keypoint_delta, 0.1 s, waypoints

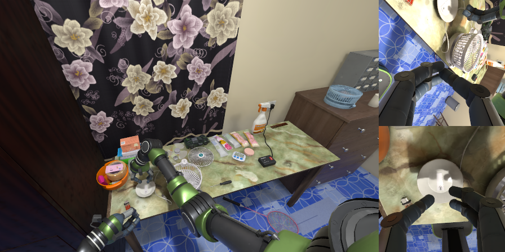R -236 737 499, 0 100 0, 96 0 29, 22, tips 0 -20 146, 12 19 147, -12 19 147. L -207 655 279, 37 71 60, 37 -71 60, 0, tips 0 4 145, 12 -5 146, -12 -5 146. Camera 1554, 0 61 80, 100 0 0

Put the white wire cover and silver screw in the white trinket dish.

done
